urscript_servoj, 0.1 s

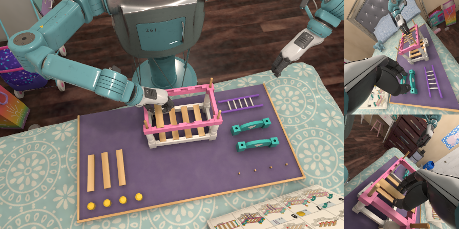R joints 119 37 -94 95 120 -60 -34, 545 -69 194, -3 1 -100, 5 100 1, 25, tips 15 26 124, 24 66 126, 7 66 125. L joints 124 77 -84 100 118 -79 -34, 513 346 263, 0 0 -100, -50 87 0, 26, tips 16 -27 124, 24 -67 125, 6 -67 126. Torso joints 123. Base. Camera 916 -65 876, -45 5 -89, 18 98 -3
servoj([2.0737, 0.6378, -1.6439, 1.6547, 2.0915, -1.0451, -0.6005]) # right
rq_move(190) # right
set_thumb([0.015, 0.026, 0.124]) # right
set_index([0.024, 0.066, 0.126]) # right
set_middle([0.007, 0.066, 0.125]) # right
servoj([2.1601, 1.3447, -1.4693, 1.7529, 2.0607, -1.3719, -0.5861]) # left
rq_move(187) # left
set_thumb([0.016, -0.027, 0.124]) # left
set_index([0.024, -0.067, 0.125]) # left
set_middle([0.006, -0.067, 0.126]) # left
set_torso([0.123])
set_base([0.000, 0.000, 0.0000])

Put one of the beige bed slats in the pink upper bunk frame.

rq_move(168) # right
set_thumb([0.015, 0.023, 0.124]) # right
set_index([0.024, 0.071, 0.126]) # right
set_middle([0.007, 0.070, 0.125]) # right
